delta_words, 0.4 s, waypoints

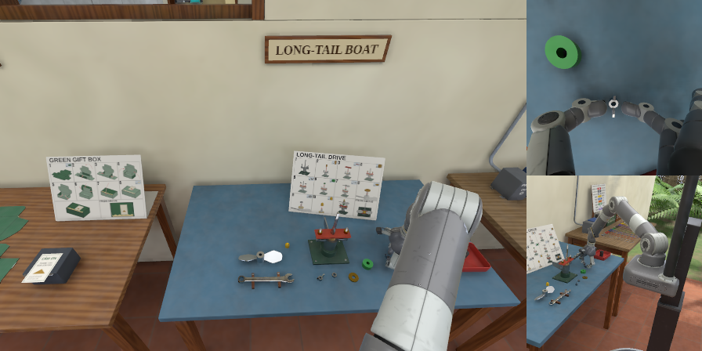R 523 913 598, -5 99 10, 44 -7 90, 22, tips 0 -24 158, 30 125 157, 0 21 160, -30 122 159. Base. Camera 927, 0 63 78, 100 0 0

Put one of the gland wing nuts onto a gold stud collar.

R left 1 down 3 tipaway 0 open 1t500500500i500499501m500500500r500503497 B500500500
